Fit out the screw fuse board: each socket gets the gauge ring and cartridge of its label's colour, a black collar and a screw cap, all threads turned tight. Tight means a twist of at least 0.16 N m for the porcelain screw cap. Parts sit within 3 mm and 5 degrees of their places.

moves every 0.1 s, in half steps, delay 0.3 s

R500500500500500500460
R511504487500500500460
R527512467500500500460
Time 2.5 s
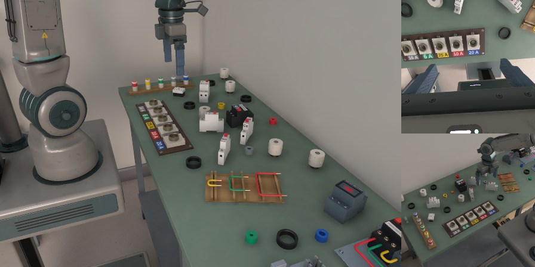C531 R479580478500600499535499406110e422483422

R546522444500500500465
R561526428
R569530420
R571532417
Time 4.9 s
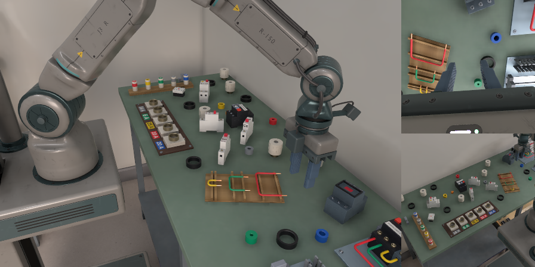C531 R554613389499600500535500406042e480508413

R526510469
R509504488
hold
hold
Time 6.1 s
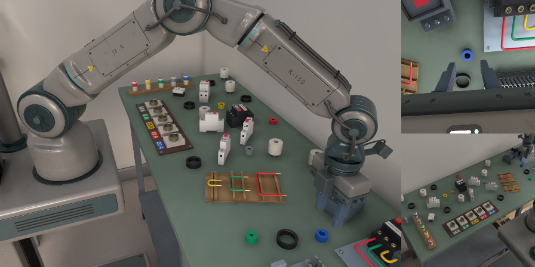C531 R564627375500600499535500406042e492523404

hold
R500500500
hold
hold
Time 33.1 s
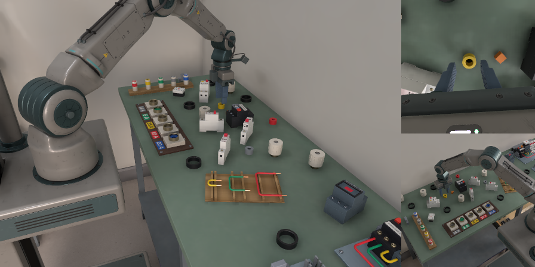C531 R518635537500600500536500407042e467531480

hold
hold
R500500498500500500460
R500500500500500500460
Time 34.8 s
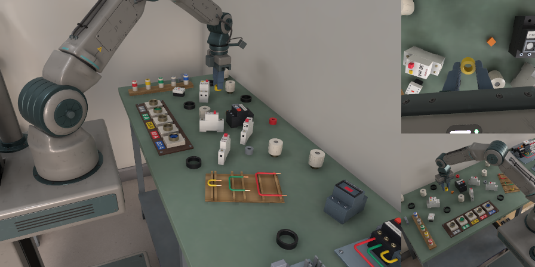C531 R513618533501600500536500407025e462520475

R404500441
R404500441
R404500441
R404502442
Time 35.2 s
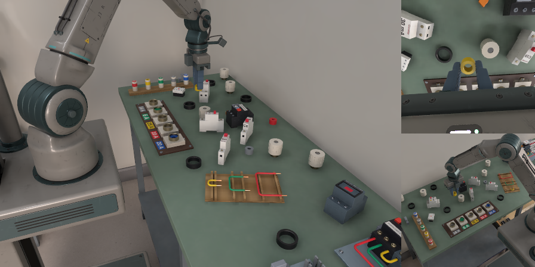C531 R494614522501600500536500407025e451505466

R407508444
R425538454
R447566467
R474572484
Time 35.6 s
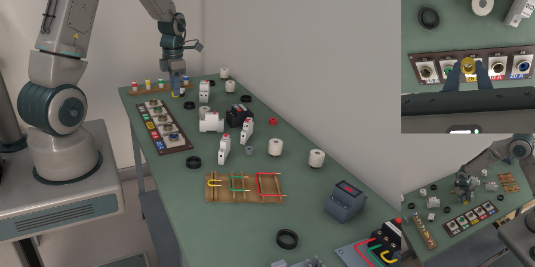C531 R474615510501600500536500407025e440496457

R490558494
R500532498500502500500
hold
hold
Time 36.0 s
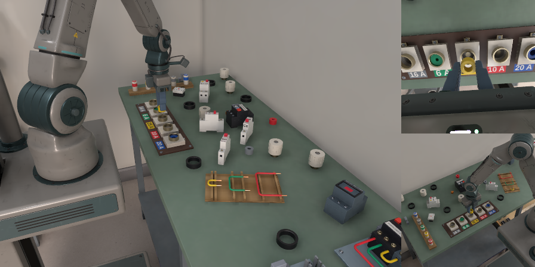C531 R464627504500600500536500407025e438496458

hold
hold
R500504502
R501506504
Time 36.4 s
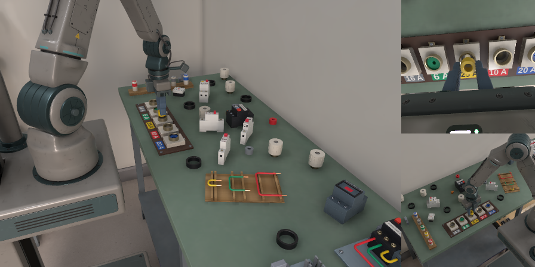C531 R464629504500600500535500406025e439498461

hold
hold
hold
hold
hold
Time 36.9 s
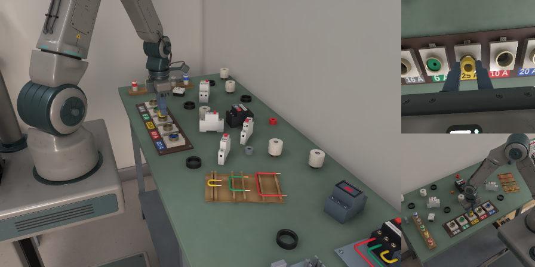C531 R465630505500600500535500406025e439498462

R501504498
R501506498
hold
hold
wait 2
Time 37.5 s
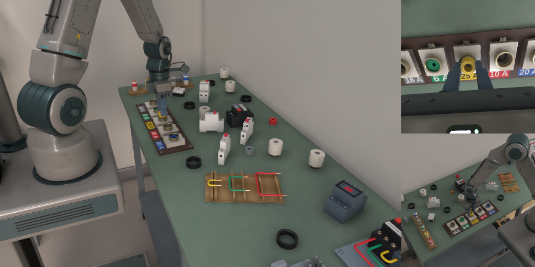C531 R465631504500600500535500406025e440499462

hold
R500496500
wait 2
R500502500
R500504500
hold
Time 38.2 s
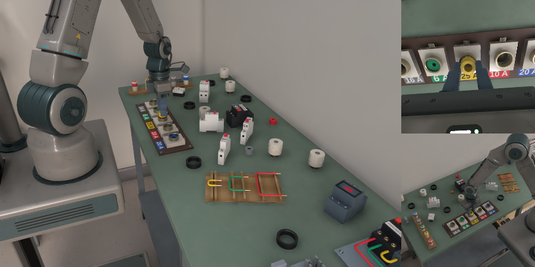C531 R465630504500600500535500406025e439498462

hold
hold
hold
R498496500
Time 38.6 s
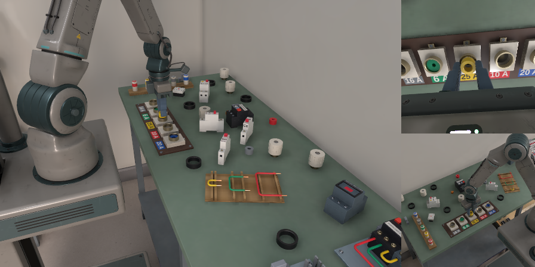C531 R465631504500600500535500406025e440499462

R498494500
R500498498
R502504500
R500504500
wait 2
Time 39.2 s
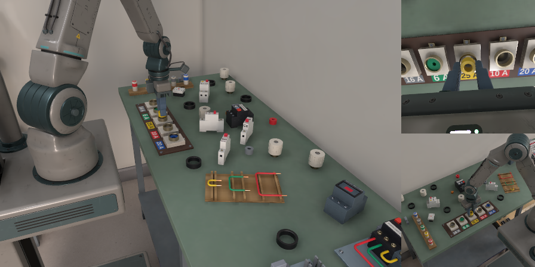C531 R465631504500600500535500406025e439498462

hold
hold
R500496500
hold
R502498500
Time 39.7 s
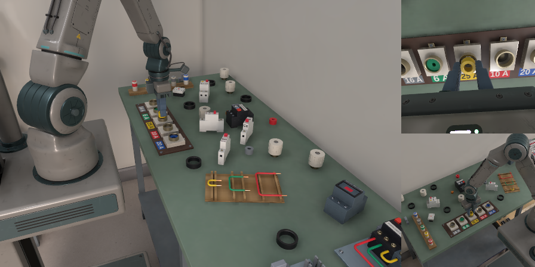C531 R464631504500600500535500406025e439499462

R502502500
hold
R500502500
hold
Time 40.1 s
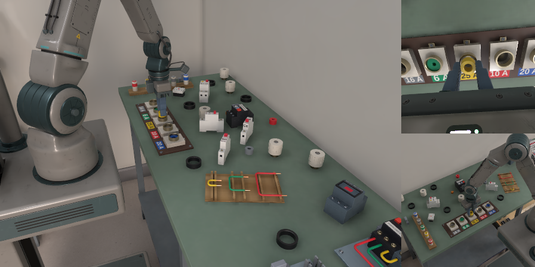C531 R465631504500600500535500406025e439498462

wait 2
R500502498
R500506498
R500508500
R500506500
R500506500
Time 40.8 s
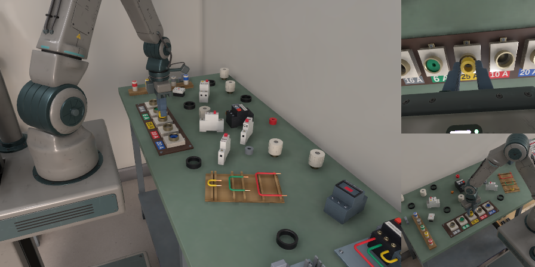C531 R465631504500600500535500406025e440499462

R500506500
R500504500
hold
hold
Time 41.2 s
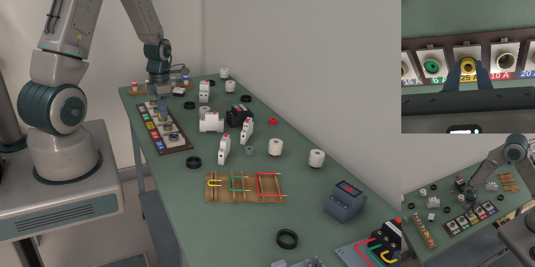C531 R465633504500600500535500406025e440499463

hold
hold
R500500500500500500513
hold
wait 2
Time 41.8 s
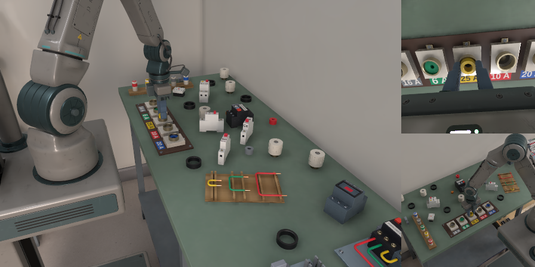C531 R465633504500600500535500406025e440500464

hold
hold
R502470500
R510440500500500500504
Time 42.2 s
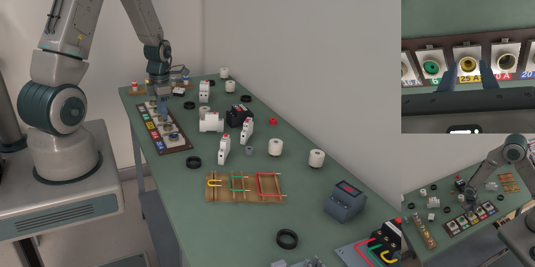C531 R465633504500600500535500406038e440500464

R535422500
R566428501
R593452503
R610478503e541516507
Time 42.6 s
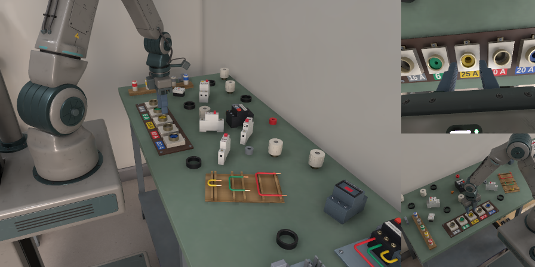C531 R466625504500600500535500406038e439497460

R615496502e552526519
R618500503e556532518
R617500501e561534514
R618500503e561538514
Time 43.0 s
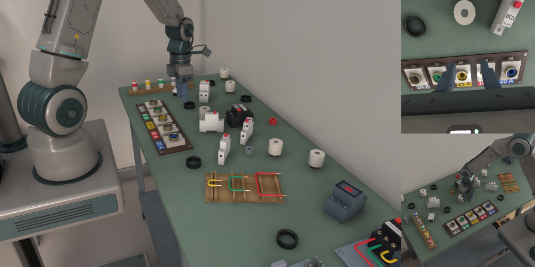C531 R486617505500600500535500406042e443496456

R618500503
R618502503
R616500503
R616500503
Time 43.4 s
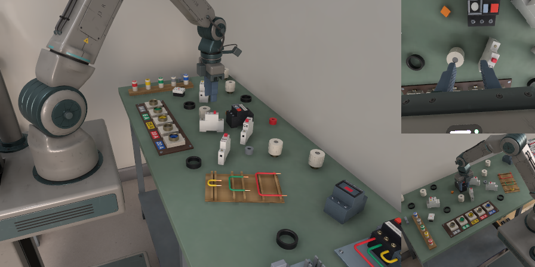C531 R510617505500600499535500406042e455503459

R616500503
R617502501
R616506503
R612518502502498500500
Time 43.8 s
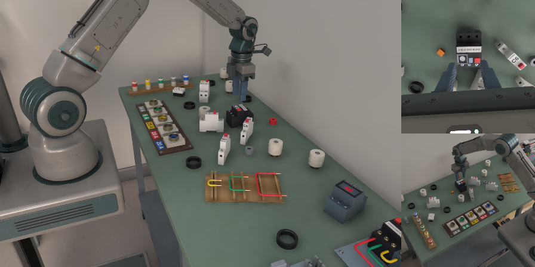C531 R534617506500600499535499406042e469514462

R589548504
R562576502
R531578503500500498500
R513562501
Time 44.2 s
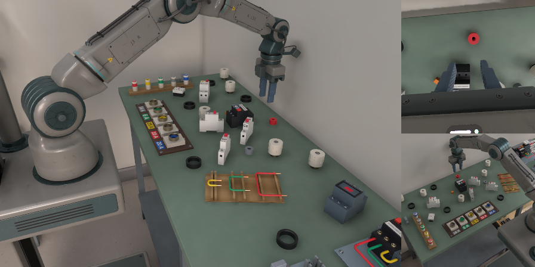C531 R557620506499600500536500407042e483531463

R500534500
hold
hold
hold
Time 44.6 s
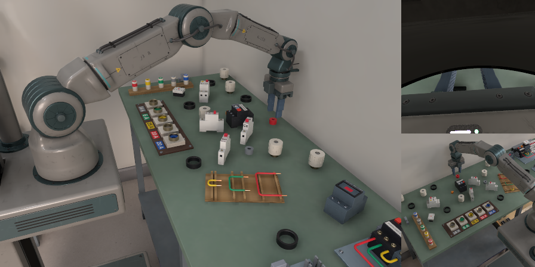C531 R563634506500600499536500407042e491546465

R501510496
R500522492
R500526492
R500520498
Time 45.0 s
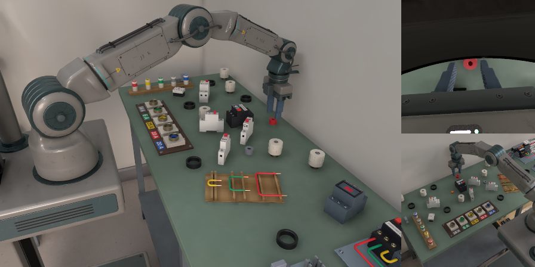C531 R563635506500600500536500407042e491546465

hold
hold
R500500500
R500500500500500500460
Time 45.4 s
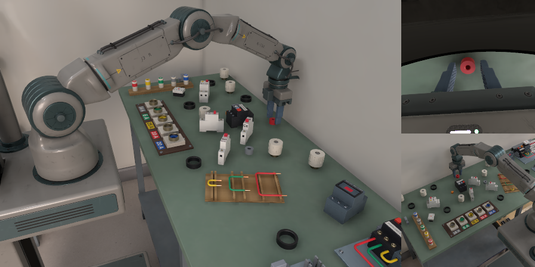C531 R563639505500600500536500407042e491548465

R500500500500500500460
R500500500500500500460
hold
hold
hold
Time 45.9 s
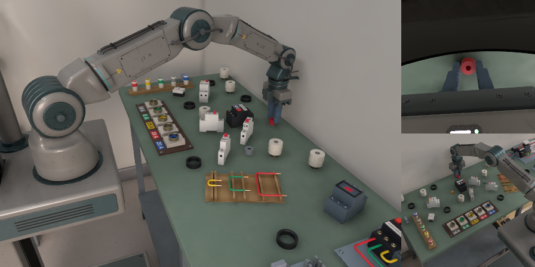C531 R563639505500600500536500407025e491548465

R500470500
R498436499
R491404498
R476396495
R446410490
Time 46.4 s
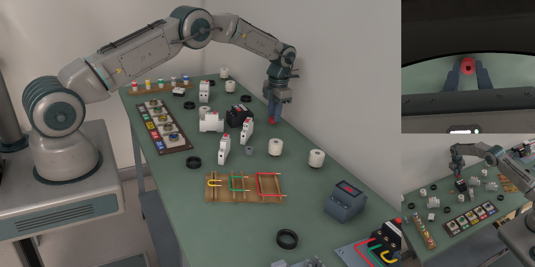C531 R563636505500600500536500407025e491547465

R416434483
R395466480
R386488480
R382500479
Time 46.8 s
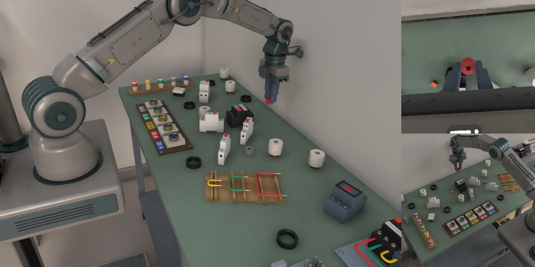C531 R555617504500600500536500407025e485532462

R381500477
R381500477
R381500477
R382500479
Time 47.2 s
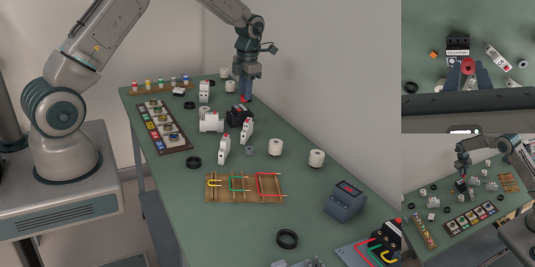C531 R532614500501600500536500407025e470512458

R383500476
R383500476
R382500479
R382500479
